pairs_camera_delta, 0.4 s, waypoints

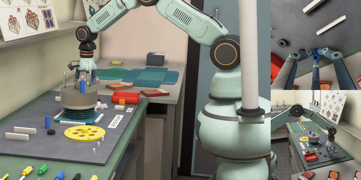R -220 -1 1705, -4 97 25, -33 -25 91, 12, tips 0 -13 147, 12 7 147, -13 8 146. Base. Camera 465, 3 -97 -24

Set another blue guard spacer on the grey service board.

position x=+0 y=-7 z=-3 grip=+16 thumb thumb_x=+0 thumb_y=-12 thumb_z=+0 index index_x=+9 index_y=+5 index_z=+0 middle middle_x=-10 middle_y=+5 middle_z=+0 | base forward=+0 left=+0 turn_left=+0.0
